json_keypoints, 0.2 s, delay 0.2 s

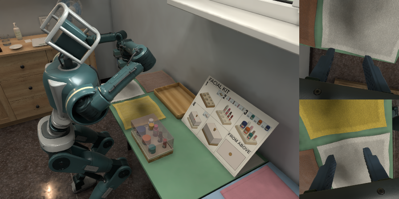R 354 71 173, 0 0 -100, -100 -1 0, 48. L 399 285 150, 0 1 -100, -100 1 0, 50. Base. Camera -51 -977 823, 38 72 -59, 89 -46 1
{"right": {"points": [354.5, 70.3, 293.4, 388.0, 71.0, 173.3, 320.0, 70.4, 173.5]}, "left": {"points": [399.2, 283.3, 269.8, 363.8, 284.9, 150.0, 433.5, 284.3, 149.6]}, "base": [0.0, 0.0, 0.000]}

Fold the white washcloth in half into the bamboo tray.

{"right": {"points": [354.5, 70.0, 293.5, 388.1, 70.8, 173.4, 320.0, 70.2, 173.6]}, "left": {"points": [399.4, 283.1, 269.8, 364.0, 284.8, 150.0, 433.7, 284.1, 149.7]}, "base": [5.8, 29.1, -0.009]}
